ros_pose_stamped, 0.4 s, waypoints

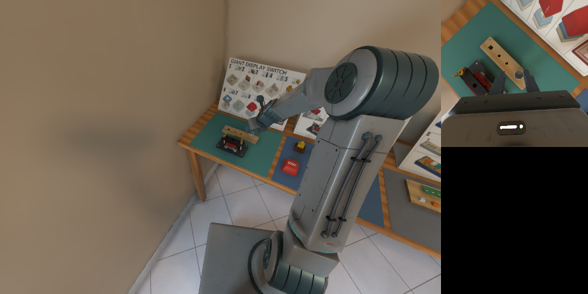R 606 83 87, 47 27 -84, 49 -87 -1, 39. Base. Camera 0 160 636, 64 8 -76, 13 -99 0
pose: {position: {x: 0.6063, y: 0.0834, z: 0.0867}, orientation: {x: -0.929, y: -0.240, z: -0.272, w: 0.076}}
gripper: {position: 0.0392}
base: {forward: 0.0000, left: 0.0000, turn_left: 0.000}

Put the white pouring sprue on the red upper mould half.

pose: {position: {x: 0.6126, y: 0.0789, z: 0.0641}, orientation: {x: -0.939, y: -0.162, z: -0.297, w: 0.056}}
